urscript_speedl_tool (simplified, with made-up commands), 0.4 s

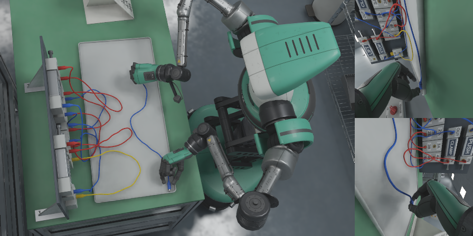R 46 1544 781, -31 70 64, -91 -4 -40, 0, tips 15 36 124, 16 57 125, 7 45 63, -10 43 56, -22 42 51. L 179 1563 364, -8 53 -84, 100 4 -7, 9, tips 15 -31 124, 15 -65 126, 7 -44 75, -10 -40 66, -22 -39 60. Base. Camera 1592, 12 93 36, 99 -13 0

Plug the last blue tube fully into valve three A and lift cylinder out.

right: speedl(in_tool([0.000, 0.000, 0.000, 0.00, 0.00, 0.00]), a=5)
right: rq_move(255)
right: set_thumb([0.000, 0.000, 0.000])
right: set_index([0.000, 0.000, 0.000])
right: set_middle([0.000, 0.000, 0.000])
right: set_ring([0.000, 0.000, 0.000])
right: set_little([0.000, 0.000, 0.000])
left: speedl(in_tool([0.024, -0.006, 0.015, 0.00, 0.00, 0.00]), a=5)
left: rq_move(231)
left: set_thumb([0.000, 0.000, 0.000])
left: set_index([0.000, 0.000, 0.000])
left: set_middle([0.000, 0.000, 0.000])
left: set_ring([0.000, 0.000, 0.000])
left: set_little([0.000, 0.000, 0.000])
set_base([0.000, 0.000, 0.000])
